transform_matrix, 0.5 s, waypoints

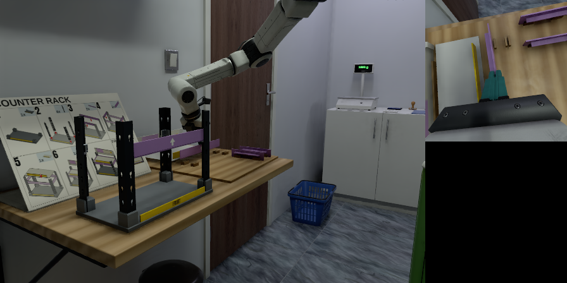R 749 23 75, 13 -52 -85, -97 -24 0, 2. Base. Camera -191 927 318, 69 -70 -18, -71 -70 0
matrix: 0.197 -0.972 0.129 0.749 -0.824 -0.236 -0.516 0.023 0.532 -0.004 -0.847 0.075; gripper: 0.002
base: 0.000 0.000 0.000

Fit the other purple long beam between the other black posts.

matrix: 0.597 -0.716 0.361 0.731 -0.615 -0.698 -0.366 0.095 0.515 -0.003 -0.857 0.181; gripper: 0.000
